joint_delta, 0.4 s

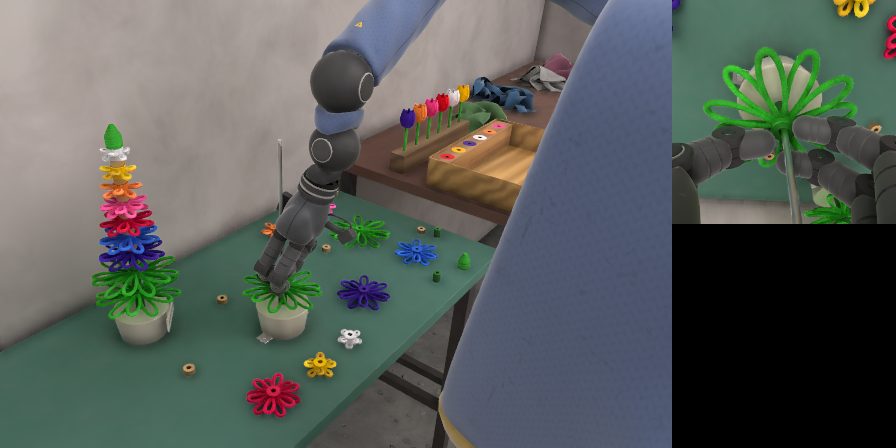R joints 109 14 -120 128 -51 -17 82, 577 91 96, 23 24 -94, -44 89 12, 7, tips 0 -19 160, 15 16 161, -15 4 158. Torso joints 591. Camera -119 553 674, 67 -56 -49, -63 -78 3

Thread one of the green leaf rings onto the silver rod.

R506502505503497507504503t500498500i500502500m500502500
